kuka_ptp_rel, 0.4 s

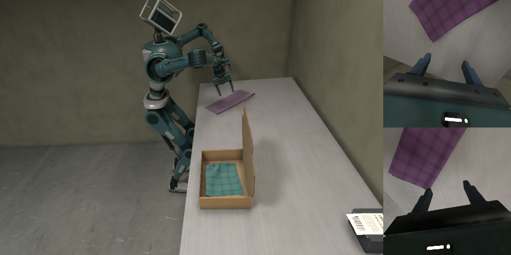R joints 114 36 -121 119 83 -65 -8, 435 -140 140, 26 -2 -96, 96 0 26, 75. L joints 106 44 -113 119 79 -69 -13, 445 160 139, 28 -2 -96, -96 -1 -28, 75. Torso joints 384. Base. Camera 388 -1544 828, -12 82 -56, 99 7 -11

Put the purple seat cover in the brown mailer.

R: PTP_REL {A1 -3.98, A2 -7.45, A3 5.94, A4 -21.42, A5 17.10, A6 -4.71, A7 -42.10}
L: PTP_REL {A1 0.87, A2 -12.10, A3 4.35, A4 -5.92, A5 13.21, A6 -6.17, A7 26.80}
